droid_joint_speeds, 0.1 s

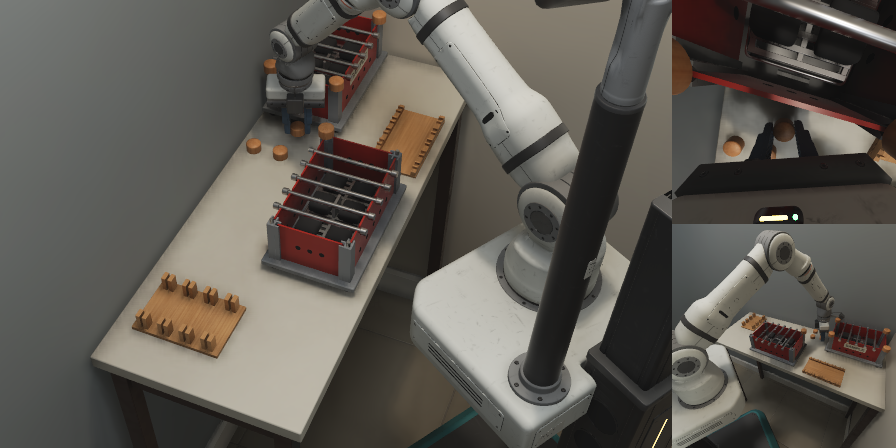R joints -8 52 87 -4 38 47, 677 73 34, 5 -4 -100, -59 -81 0, 29. Torso joints 545. Base. Camera -520 819 1271, 56 -39 -73, -57 -82 0

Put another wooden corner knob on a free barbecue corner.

[0.00, -0.45, 0.28, 0.02, 0.15, -0.11, 0.77, -0.001, 0.000, 0.000, 0.00]
